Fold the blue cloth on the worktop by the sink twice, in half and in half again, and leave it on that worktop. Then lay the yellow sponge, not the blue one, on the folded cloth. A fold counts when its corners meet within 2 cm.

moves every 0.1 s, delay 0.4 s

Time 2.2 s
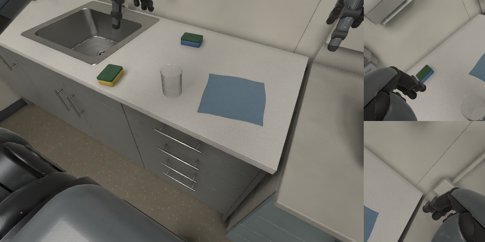C552 R578544343500600500550500587096t517487622i529606624m506607625r482607621e611521248 L471548373500600499450499414096t517513622i529394623m506393625r482393621e397548306

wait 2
Lr501511502
Lr504542495
Lr505563468
Lr504551450
Lr501523457
hold
R500500500 Lr500501493
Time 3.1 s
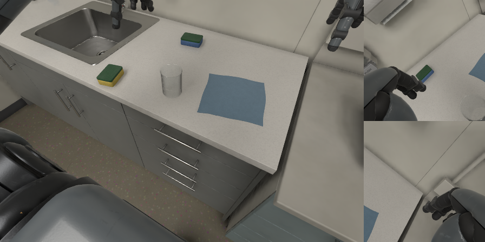C552 R578544343500600500550500587096t517487622i529606624m506607625r482607621e611521248 L471548373500600499450499414096t517513622i529394623m506393625r486437614e397548306

Lr500500495
Lr500499496
Rr501490501
Rr504458495
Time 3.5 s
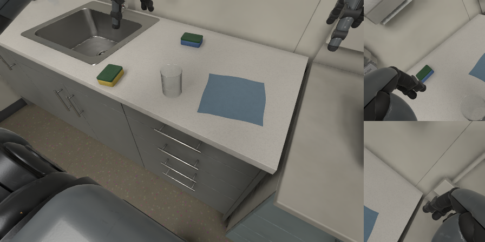C552 R578544343500600500550500587096t517487622i529606624m506607625r482607621e611521248 L471548373500600499450499414096t517513622i529394623m506393625r487461571e397548306

Rr505437468
Rr504449449
Rr501477455
Rr500497477
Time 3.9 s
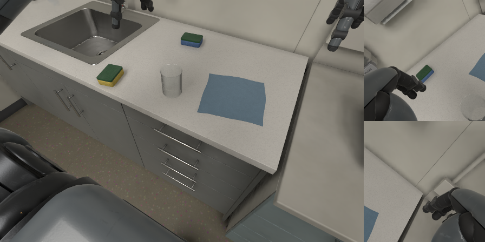C552 R578544343500600500550500587096t517487622i529606624m506607625r484590622e611521248 L470548373500600499450499414096t517513622i529394623m506393625r487460567e397548306

Rr500500492
Rr500500497
R500507500500498500500t500506502i499494501m500494500 L506505498t500494502i499506501m500506500
R499518501500496500500t500511502i499489501m500488500 L515514496500499500500t500489502i499511501m500512500
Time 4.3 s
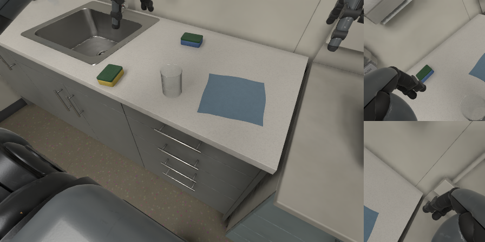C552 R578544343500600500550500587096t517487622i529606624m506607625r487540570e611521248 L470548373500600499450499414096t517513622i529394623m506393625r487460567e397548306

R500529503500494500500t500512502i499488501m500488500 L525523494t500488501i499512501m500512500
R500538504500492500500t500512500i499488500m500488500 L533531492500498500500t500488500i499512500m500512500
R499543504499490500500t500509500i499489500m500488500 L537534491500498500500t500490500i499512500m500512500
R499544504499490500500t500509499i499489500m500488500 L537535491500498500500t500488500i499511500m500512500
